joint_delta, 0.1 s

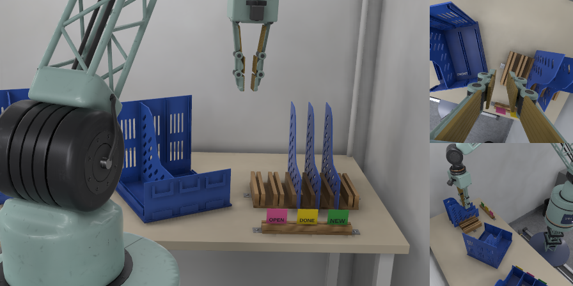R joints 77 39 85 1 57 -32, 224 -833 319, 1 1 -100, -72 -69 -2, 24. Torso joints 219. Base. Camera -585 537 693, 52 -79 -33, -83 -56 3

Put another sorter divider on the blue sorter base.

R530523457489516515500
